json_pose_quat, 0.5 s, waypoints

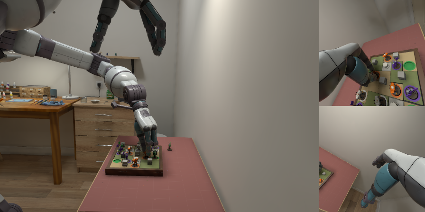R 653 -234 1214, 0 0 -100, 100 0 0, 119, tips 21 -14 152, 30 130 154, 6 130 155. L 694 69 836, 10 -9 -99, -53 84 -13, 1, tips 21 -42 153, 24 -73 155, 9 -54 86. Base. Camera 726 -764 1181, 1 98 -19, 100 -1 3
{"right": {"position": [0.653, -0.234, 1.214], "rotation": [0.001, -0.707, -0.707, 0.000], "gripper": 0.119, "thumb": [0.021, -0.014, 0.152], "index": [0.030, 0.130, 0.154], "middle": [0.006, 0.130, 0.155]}, "left": {"position": [0.694, 0.069, 0.836], "rotation": [0.035, -0.277, 0.959, -0.056], "gripper": 0.001, "thumb": [0.021, -0.042, 0.153], "index": [0.024, -0.073, 0.155], "middle": [0.009, -0.054, 0.086]}, "base": [0.000, 0.000, 0.000]}

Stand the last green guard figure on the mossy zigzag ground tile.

{"left": {"rotation": [0.034, -0.277, 0.959, -0.057], "gripper": 0.008, "thumb": [0.021, -0.038, 0.153], "index": [0.023, -0.078, 0.155], "middle": [0.009, -0.054, 0.089]}}
